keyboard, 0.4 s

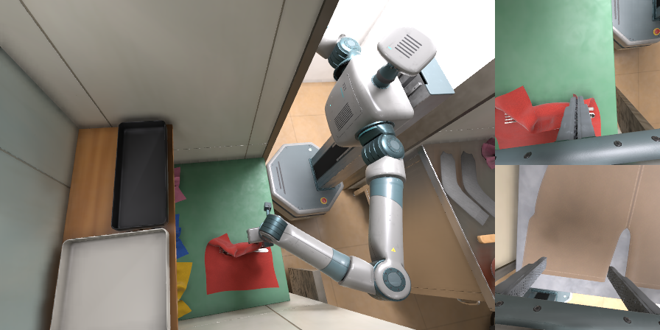R 95 920 810, 0 100 0, -14 0 99, 128. L 166 1006 122, -1 100 1, 98 1 17, 2. Base. Camera 1850, 11 91 40, 99 -12 0

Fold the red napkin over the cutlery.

L> r2 s1
